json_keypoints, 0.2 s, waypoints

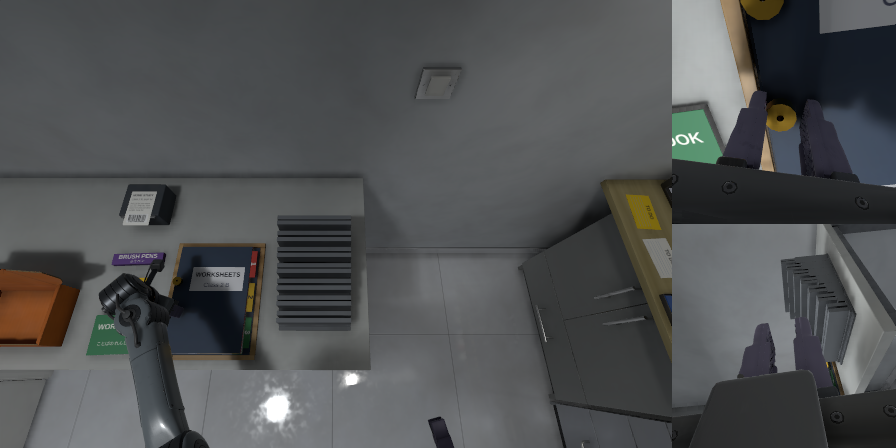R 108 -211 151, 97 25 -3, 0 -10 -99, 20. L 359 447 43, 0 0 -100, -30 -95 0, 30. Base. Head 0 66. Camera 220 0 922, 41 0 -91, 0 -100 0
{"right": {"points": [-8.4, -241.6, 154.4, 107.7, -209.1, 170.9, 107.6, -213.3, 131.1]}, "left": {"points": [358.5, 446.9, 163.0, 351.4, 422.5, 43.1, 366.3, 470.5, 43.0]}, "base": [0.0, 0.0, 0.000], "head": [0.001, 1.148]}

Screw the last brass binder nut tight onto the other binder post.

{"right": {"points": [-8.4, -241.6, 154.0, 107.6, -209.2, 170.8, 107.7, -213.3, 131.0]}, "left": {"points": [358.1, 447.4, 163.0, 362.6, 422.4, 43.1, 354.4, 471.9, 42.9]}, "base": [0.0, 0.1, 0.000]}
